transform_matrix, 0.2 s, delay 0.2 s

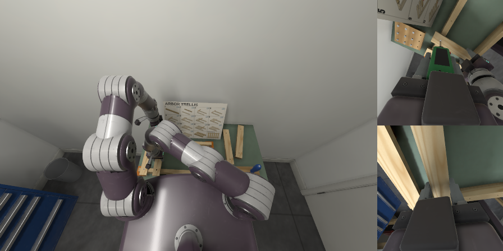R 316 199 60, 2 0 -100, -5 -100 0, 44. L 456 194 206, -1 1 -100, -96 -28 0, 46. Base. Camera 13 1 905, 56 0 -83, 0 -100 0
right matrix: 0.999 -0.049 0.016 0.316 -0.049 -0.999 -0.003 0.199 0.016 0.002 -1.000 0.060; gripper: 0.044
left matrix: 0.285 -0.959 -0.005 0.456 -0.959 -0.285 0.006 0.194 -0.007 0.003 -1.000 0.206; gripper: 0.046
base: 0.000 0.000 0.000

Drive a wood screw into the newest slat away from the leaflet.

right matrix: 0.999 -0.047 0.015 0.316 -0.047 -0.999 -0.011 0.199 0.016 0.011 -1.000 0.059; gripper: 0.034
left matrix: 0.283 -0.959 -0.003 0.457 -0.959 -0.283 0.003 0.195 -0.004 0.002 -1.000 0.210; gripper: 0.036
